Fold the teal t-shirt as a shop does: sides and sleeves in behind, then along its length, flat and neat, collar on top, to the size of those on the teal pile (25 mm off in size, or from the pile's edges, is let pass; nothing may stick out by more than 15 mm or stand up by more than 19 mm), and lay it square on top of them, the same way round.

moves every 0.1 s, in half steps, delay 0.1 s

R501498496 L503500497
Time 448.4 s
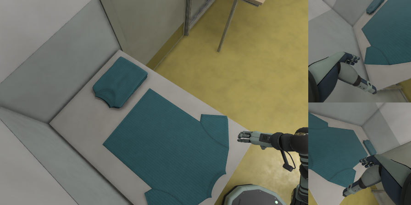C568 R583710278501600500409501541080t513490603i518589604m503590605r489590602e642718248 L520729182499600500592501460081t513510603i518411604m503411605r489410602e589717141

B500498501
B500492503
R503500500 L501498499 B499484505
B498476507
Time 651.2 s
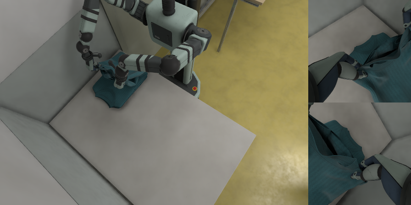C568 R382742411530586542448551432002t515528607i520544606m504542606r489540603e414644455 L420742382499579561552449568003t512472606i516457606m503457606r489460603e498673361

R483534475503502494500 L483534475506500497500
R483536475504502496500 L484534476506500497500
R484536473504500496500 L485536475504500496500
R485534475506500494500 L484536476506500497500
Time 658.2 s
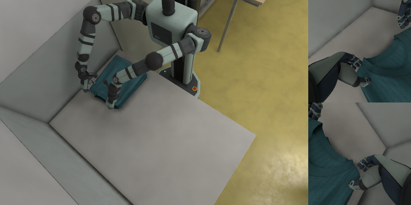C568 R363765388518596522442529424050t512508604i518571606m504571605r489571602e402667441 L401765358496593537558472577047t513490605i518430605m503430605r489430602e481682375

R503474500494500506500t501499500i500501500m500501500r500501500 L503474500492500503500t500502500i500499500m500499500r500499500
R503474500493500507500t501496500i500504500m500504500r500504500 L501474501492500503500t500505500i500496500m500496500r500496500
R503474500493500507500t500493500i500507500m500507500r500506500 L501476501493500504500t500507500i500494500m500493500r500493500
R504482501t500490500i500510500m500510500r500510500 L504486501t500510500i500490500m500490500r500490500
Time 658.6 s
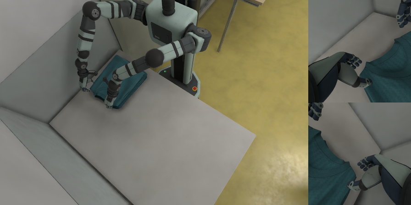C568 R363760387513598518441522422056t513505604i518574606m504574605r489575602e403662444 L401760358493595531558479578054t513494605i518427605m503427605r489427602e482677375

Rt500489500i500511500m500511500r500509500 L506494500t500511500i500489500m500489500r500491500
Rt500491500i500506500m500508500r500508500 Lt500510499i500491500m500490500r500492500
Ri500504499m500505500r500505500 Li500494499r500494500
L503498500r500495500
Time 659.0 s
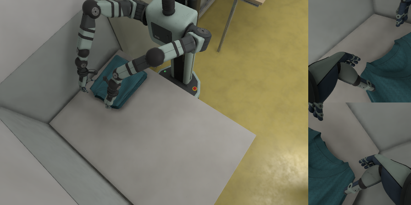C568 R363759387512598517441521422080t512493604i518586605m503586605r489586603e404661445 L401759358492595530558480579080t512507604i518414605m503415606r489415602e483676375

hold
R504494501 L506494503
R507488504 L510490501500502500500
R509482505501500499500 L513484501i500497499
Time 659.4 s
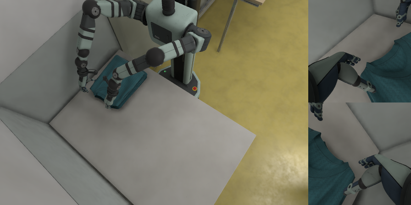C568 R363758387512598517441521422080t513492604i518584606m503587605r489587603e404661445 L402758358492595530559480578081t512508604i518416606m503413605r489412602e483676375

R510480507 L517478502
R511478508501500499500 L518476504
R513474512503502497500 L521474504501502499500
R516470515 L527470507
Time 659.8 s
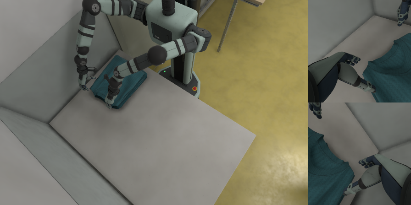C568 R365754389514597518441523423080t513492604i518584606m503587605r489587603e405658447 L405754358493595531559479578081t512508604i518415606m503413605r489412602e485671374

R517466517504500499500 L531466508501502499500
R522464521506502497500 L536466512501504499500
R527466523504502496500 L538466515
R529468528504500496500 L541468518
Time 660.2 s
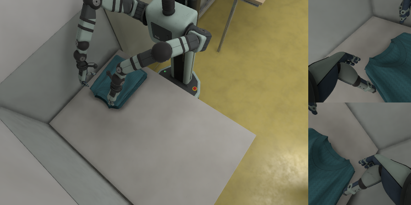C568 R369747393516597520440526424080t513492604i518584606m503587605r489587603e408652450 L411747361495595532561478576081t512508604i518415606m503413605r489412602e491664373

R530470532506500497500 L546470522501502499500
R532472533506500497500 L550472526e538472489
R536474535 L551474527501500499500
R538474536503500497500e513478532 L553476529
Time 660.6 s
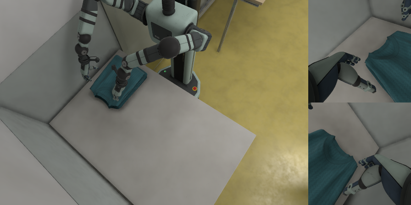C568 R375741400519595524441530425080t513492604i518584606m503587605r489587603e412645456 L421741366495595532561477576081t512508604i518415606m503413605r489412602e499656372

R536478537504500496500 L553478531501500499500
R535482539506500497500 L549480533
R533484535506500497500 L544484532503500497500
R530488532 L540488527
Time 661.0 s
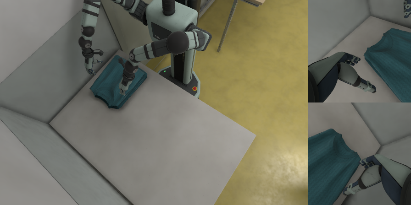C568 R383736408521594526442534426080t513492604i518584606m503587605r489587603e416640463 L432736373496594533561476576081t512508604i518415606m503413605r489412602e508649372

R527492529503500497500 L536492526
R523494525 L533494523
R519494521501500499500 L527496521
R519496518503500500500 L523496517
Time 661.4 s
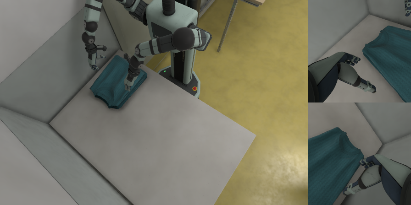C568 R388735414523593528442536427080t513492604i518584606m503587605r489587603e419637468 L439735378497594534561475575081t512508604i518415606m503413605r489412602e513646372

R516498515503500500500 L519498515
R513498510501500499500 L514498511501500499500
L509498505
R503498503
